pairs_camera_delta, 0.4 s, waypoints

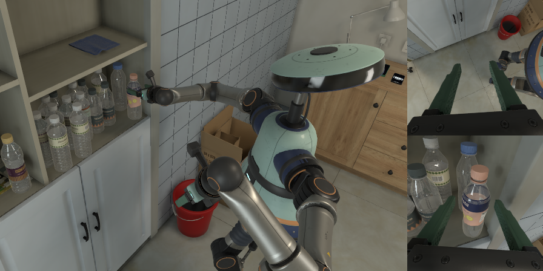R -276 -199 1550, -57 -24 78, 81 -30 50, 70. L -34 150 896, -32 33 89, 79 -42 45, 50. Camera 988, 9 -79 -61

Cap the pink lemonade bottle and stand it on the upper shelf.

R: position x=-18 y=+65 z=+59 rotation rx=+5.0 ry=+2.9 rz=+7.1 | L: position x=-55 y=-16 z=+102 rotation rx=-11.8 ry=+4.9 rz=-4.7
